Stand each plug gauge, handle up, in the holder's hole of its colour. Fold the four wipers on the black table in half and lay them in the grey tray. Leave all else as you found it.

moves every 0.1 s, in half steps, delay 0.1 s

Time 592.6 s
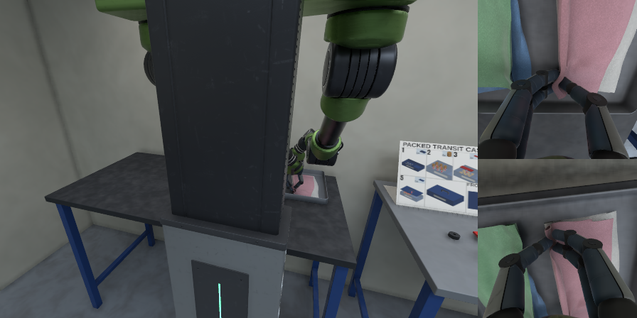C522 R582636537510597520595497470000t500484644i512500645m488497645e575568436 L568636490511598514595493471000t500509646i512495647m488495647e481586429

R496502499 L496504499
hold
hold
hold
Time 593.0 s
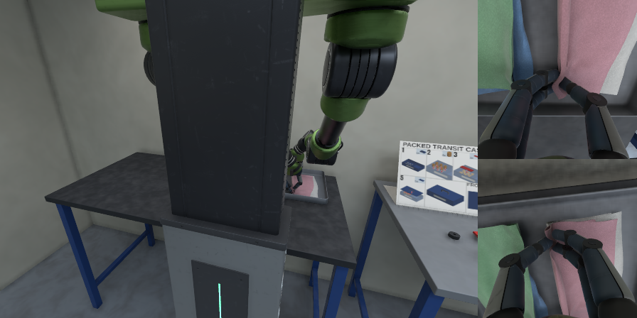C522 R582637537509597521596498471000t500484644i512500645m488497645e575567437 L567637490511598514595494471000t500509646i512495647m488495647e481586428

hold
hold
hold
R501498496
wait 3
R501492498 L501492498
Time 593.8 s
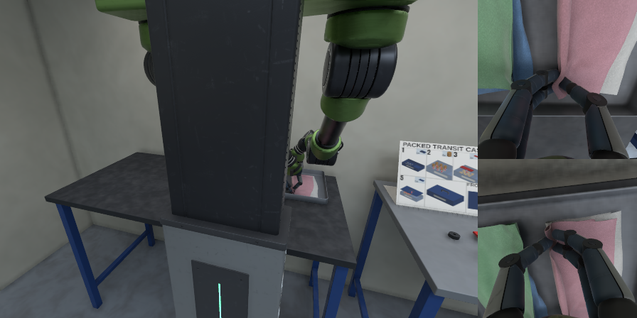C522 R582637537509597521596498471000t500484644i512500645m488497645e575568436 L567637490511598514595494471000t500509646i512495647m488495647e481586428

R505486496499500498500 L503486497
R509478495 L509478495
R513474494499500496500 L513474494499502498500
R519466492498502494500 L517466493499502496500
